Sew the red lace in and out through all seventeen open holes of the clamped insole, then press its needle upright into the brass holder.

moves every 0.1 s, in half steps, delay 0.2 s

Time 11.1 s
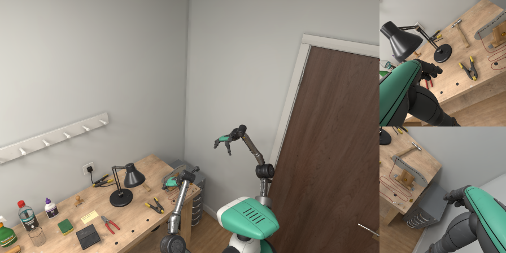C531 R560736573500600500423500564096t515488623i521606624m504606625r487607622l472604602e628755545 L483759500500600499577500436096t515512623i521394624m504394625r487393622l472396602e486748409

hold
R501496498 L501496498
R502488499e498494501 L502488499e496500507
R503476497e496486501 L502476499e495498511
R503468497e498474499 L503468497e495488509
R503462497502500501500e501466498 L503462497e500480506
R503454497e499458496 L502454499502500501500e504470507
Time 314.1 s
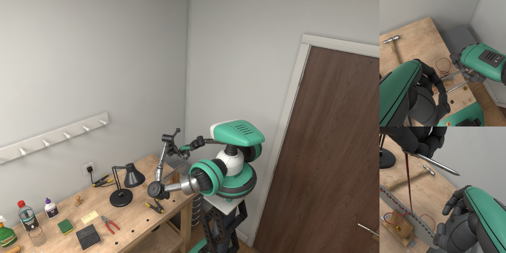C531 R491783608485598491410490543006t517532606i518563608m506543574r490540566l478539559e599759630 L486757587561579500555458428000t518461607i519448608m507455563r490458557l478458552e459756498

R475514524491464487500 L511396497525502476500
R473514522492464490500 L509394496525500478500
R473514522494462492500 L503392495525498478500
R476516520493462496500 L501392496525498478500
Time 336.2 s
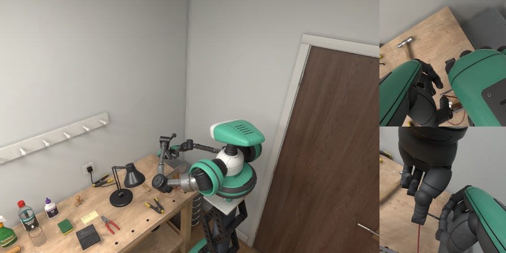C531 R472785611476597500430483569000t517539606i520551607m507545563r490542556l478541551e579773615 L467786603541590484566458438007t518469606i518437608m506457574r490459566l479461559e463756513

hold
Lt500495500i501505500
hold
Li501505500
Li500505500
Lt500499500i500505500
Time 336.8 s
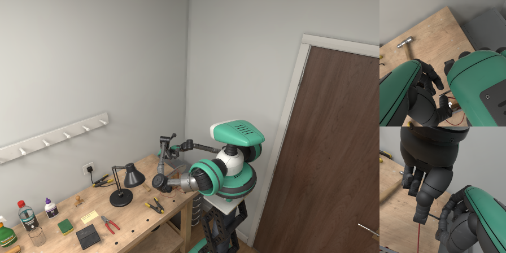C531 R472785611476597500430483569000t517539606i520551607m507545563r490542556l478541551e579773615 L467786604541590484566458438001t518465606i519441608m506457574r490459566l479461559e463756514

Lt500499500i500505499
Lt500498500i501504499
Lt500497500
Lt500496500i500502500
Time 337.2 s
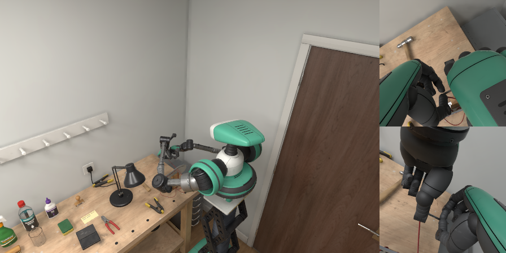C531 R472785611476597500430483569000t517539606i520551607m507545563r490542556l478541551e579773615 L467786603541590484566458438000t518463606i519446608m506457574r490459566l479461559e463756514

Lt500498498i500503498
Lt501498498m500500499r500500498l500500499
Lt501497498i501505498m500500498l500500498
Lr500500497
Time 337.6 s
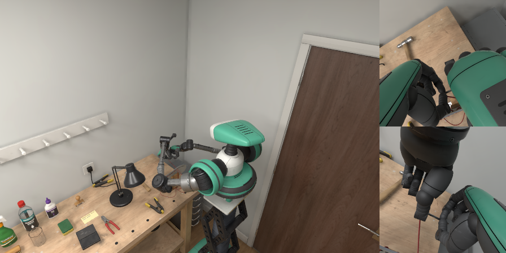C531 R472785611476597500430483569000t517539606i520551607m507545563r490542556l478541551e579773615 L467786603541590484566458438000t517462606i519448608m506457574r490459566l479461559e463756514

Rt502508496i501493496 Lt500496498i501505497m500499498l500500498
Rt500501500i500499500 Lt500495498i501505497m500499498r500500498
Rt500499500i500501500 Lt500494497i501506496m500500498
Rt500498500i500502500 Lt500493497m500500498r500499498l500500499
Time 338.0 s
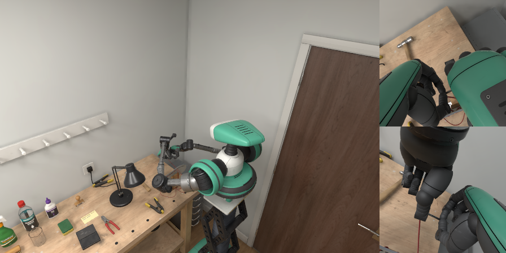C531 R472785611476597500430483569000t517539606i520551608m507545563r490542556l478541551e579773615 L467786603541590484566458438000t518462606i519449608m506456571r490459563l479460557e463756514

Rt500497500i500502500
Rt500497500i499503500 Lt501492496i502508495l500499499
Rt500492501i499510500m500499504r500500503l500499501
Rt500488501i498515500m500498507r500499504l501498505 Lt501491495i502509494m500500499r499500499l500500499
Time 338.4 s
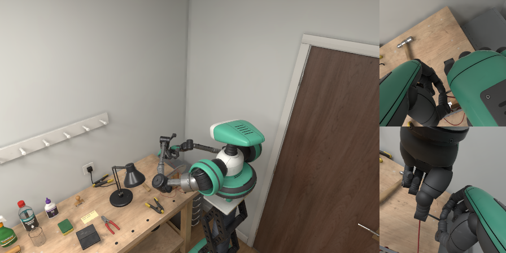C531 R472785611476597500430483569000t517537606i520553608m507545563r490542556l478541551e579773615 L467786603541590484566458438000t518462606i519448608m506456569r490459561l478460556e463756514

Rt499484501i498518500m500498507r500497504l500499504
Rt498484504i497517501m500500506r500499505l500499502 Lt501490494i502510493m500500498r500500499l501500499
Rt497485511i498517510m500500505r500499505l500500502
Rt499485515i499514517 Lt501489493i502511492m500500498r500499498l500499498
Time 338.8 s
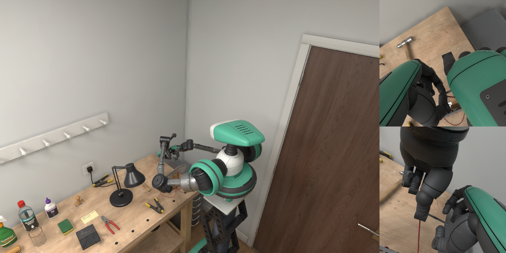C531 R472785611476597500430483569017t517524607i518568608m507543569r490541560l478540555e579773615 L467786603541590484566458438000t518462606i519449608m506456568r490459560l478460555e463756514

Rt501489512i500508513r500500502 Lt500492496i501508495m500500497r500499497
Rt502495506i500503506r500500501l501500502 Ll500499498
Ri499502501r500500501 Lm500499498r500499498l500499498
Rt499500500l500500502
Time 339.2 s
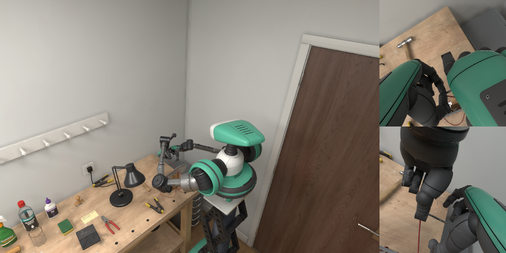C531 R472785611476597500430483569047t516503623i515588625m506543574r490540565l478540557e579773615 L467786604541590484566458438000t518462606i520449608m506456565r490458558l478459553e463756514

Ri500501500
Rt499499500
R505496503
R514494510
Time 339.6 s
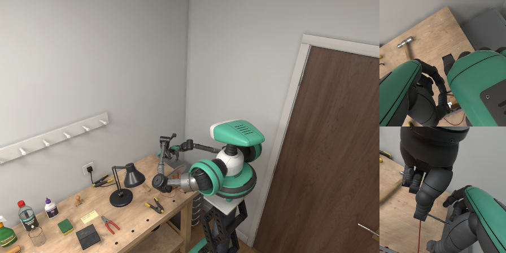C531 R472785611476597500430483569048t515504624i515590625m506543574r490540566l478540559e579773615 L467786603541590484566458438000t517461606i521448608m506455564r490457556l478458551e463756514

R524490519498502499500 L500494500501498498500
R533488523496504501500 L498484501505498497500
R535486522489508501500 L493470504510494494500t502493496i500508494m500500499
R535490516481514501500 L490456508515492492500
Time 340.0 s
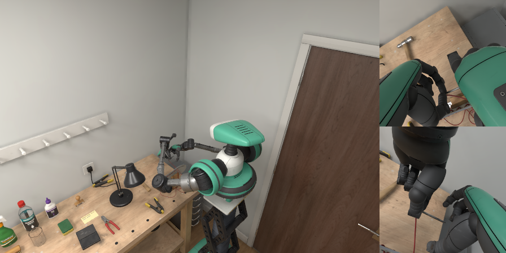C531 R475784613476597500430483570049t515503624i515590625m506543574r490540566l478540559e581773616 L467785603542589485566458438000t517461606i521448608m506455563r490457556l478458551e463756514

R529492508475518501500e516502502 L491444512518490488500
R523496500470520502500 L492438514520488487500
R520498495468522502500 L493434517522486487500
R521500493466522501500 L495432519522486487500e494490498
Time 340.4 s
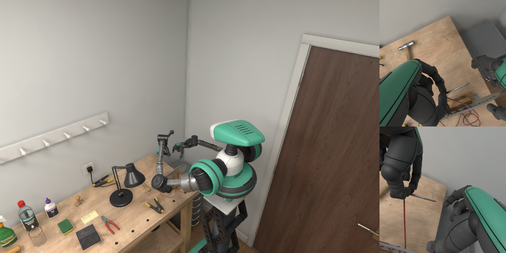C531 R482782616474596488439493579049t515503624i515590625m506543574r490540566l478540559e587774617 L465775606549587497567460438000t517462606i521448608m506455563r490457556l478458551e462755512

R521498493466522503500 L499430520521488485500e495488503
R522498496466522503500 L499428520521488485500
R522500496466520503500 L501428521521488485500
R521502493466520503500 L501428521521488485500
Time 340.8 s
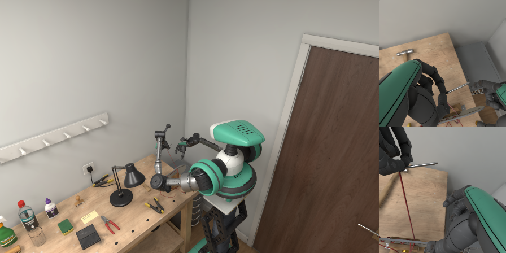C531 R486781615469591472450509586049t515503624i515590625m506543574r490540566l478540559e588777614 L465763610555582513569463438000t517462606i521449608m506455563r490457556l478458551e461754512

R519502491466520503500 L501426519521490485500
R518504488466520503500 L502424517521490485500
R518506488466520501500 L502424515521490485500t503492496
R518508488466522501500 L502422515520492487500
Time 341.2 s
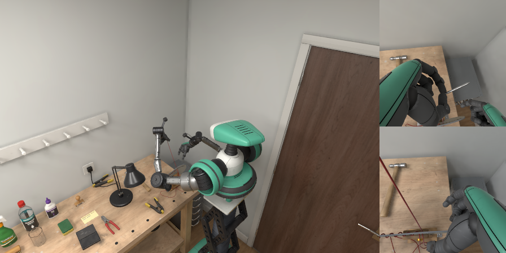C531 R490781613462581456463530588049t515503624i515590625m506543574r490540566l478540559e591780610 L465748615562573529571465439000t517462606i521449608m506455563r490457556l478458551e461752515

R516508488466522501500 L502420515520492487500
R516508486466520501500 L503420513520492487500
R516506486466520501500 L503420511520492487500
R516506486467522499500 L501418511520492489500
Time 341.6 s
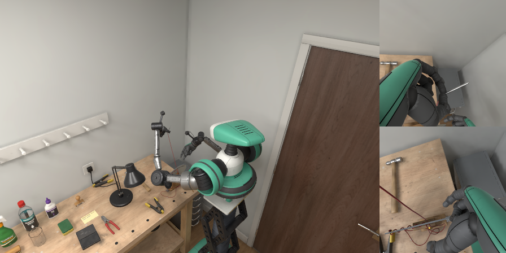C531 R493782610452566443477553582049t515503624i515590625m506543574r490540566l478540559e593785603 L465729619567559545571467438000t518462606i521449608m506455563r490457556l478458551e462748519

R518508486467522499500 L502418509519492491500
R519508484467522499500 L500420508519492491500
R516510486467524499500 L498420506519492493500
R511510489468524497500 L497418503519490493500
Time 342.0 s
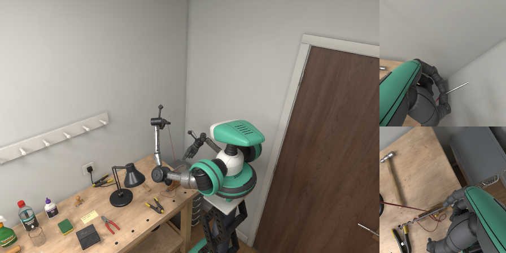C531 R496783607443554437487569571049t515503624i515590625m506543574r490540566l478540559e595788598 L466714622568549555572469438000t518462607i521449608m506455563r490457556l478458551e462745522

R506514491468522497500e510508478 L496418501517490492500
R502518494468522497500e517504492 L492418498517492492500
R499522498468524497500e516504488 L489420493516492494500
R496522499468526497500e517504490 L488422491516490496500
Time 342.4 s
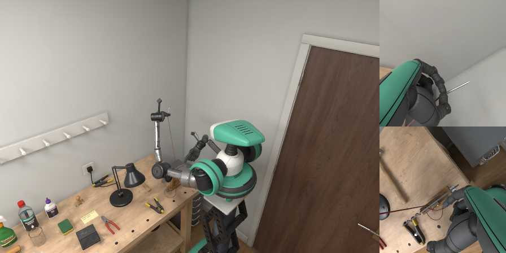C531 R498785604433539437498584554049t515503624i515590625m506543574r490540566l478540559e597791591 L465696623567537565574473439000t518462607i521449608m506455563r490457556l478458551e462740525

R495522497469524500500e517504490 L487418486516490496500
R495524497469524500500e512506480 L487420486516492496500
R494522498469524500500e509506475 L490420485516492496500
R494522498473520499500e514502487 L490418485516490496500
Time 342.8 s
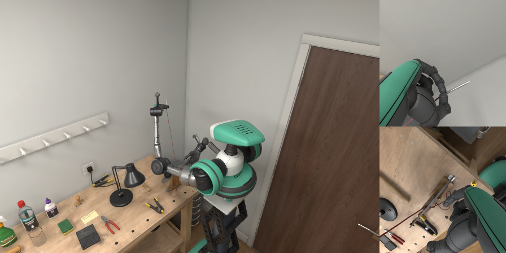C531 R497789604423526442507594533049t515503624i515590625m506543574r490540566l478540559e600792589 L462679621563527572577477441000t518462607i521449608m506455563r490457556l478458551e461733527

R490524499480516499500e512500495 L492420485516490496500
R484524500485510500500e499502496 L493420486516492496500
R474522497492506500500e491500502 L493418486516492496500
R465518491e491496516 L493420486516490496500
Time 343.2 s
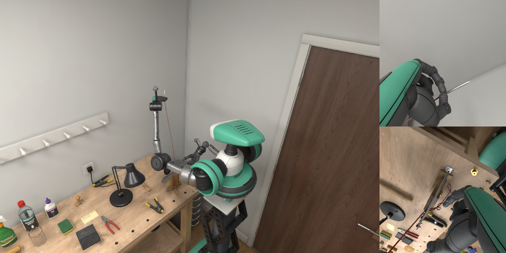C531 R495794604414515451511599511049t515503624i515590625m506543574r490540566l478540559e602792585 L460660618559516579581482444000t518462607i521449608m506455563r490457556l478458551e461724528

R462514486e488496520 L492420483516488494500
R464510480e483498508 L492420483516490494500e500456494
R468504473 L492420483516490494500e497454487
R472498467e485500496 L493418481516490494500e498450485
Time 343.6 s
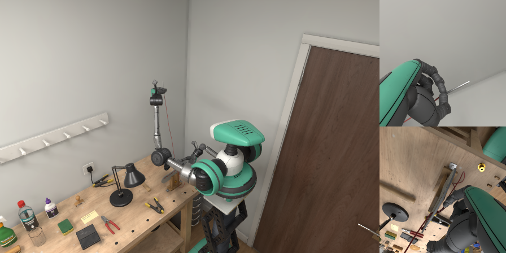C531 R488798602414514451511599509049t515503624i515590625m506543574r490540566l478540559e599792588 L458643616554505584584485448000t518462607i521449608m506455563r490457556l478458551e462715529

R480498468e498498508 L491420479516488494500i501509493e503454490
R490498466e508496510 L487420478516488494500t503490495i501511492
R502498469e512500501 L485424479515488492500t503488493i502512491
R507498475 L485424477515488490500t502486492
